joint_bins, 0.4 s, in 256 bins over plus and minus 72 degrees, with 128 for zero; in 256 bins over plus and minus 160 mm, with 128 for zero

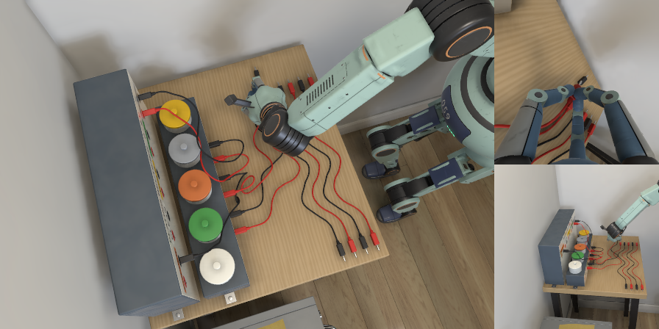R joints -6 41 88 119 -63 12, 547 -131 63, 6 -76 -64, -84 -39 38, 3, tips 0 -12 145, 3 2 141, -10 9 146. Torso joints 229. Camera 668 385 1026, -6 -33 -94, -97 22 -2

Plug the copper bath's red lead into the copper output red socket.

128 128 128 128 128 128 0 128 128 128 128 128 128 128 128 128 128
